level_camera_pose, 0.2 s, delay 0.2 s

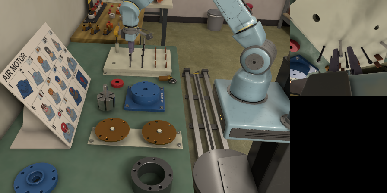R -56 516 1095, -1 100 0, 22 0 98, 20. Base. Camera 574, 1 58 81, 100 -2 0
R486629524499600500522500598020 B500500500

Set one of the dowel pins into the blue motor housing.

R486629524499600500522500598000
